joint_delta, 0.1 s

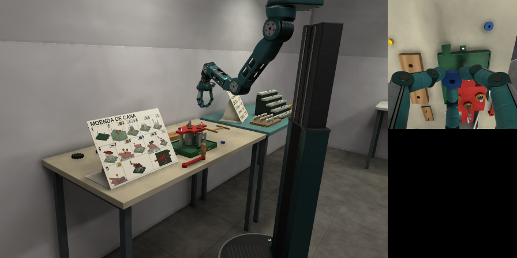R joints 56 30 83 -12 -75 -163, 352 -449 237, 0 0 -100, -27 96 0, 23, tips 0 -20 151, 16 9 151, -18 10 151. Torso joints 838. Base. Camera 508 1330 576, -5 -96 -27, -100 4 4

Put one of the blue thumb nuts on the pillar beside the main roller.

R453463555508484490485t500522488i476484484m526480481 B500500500
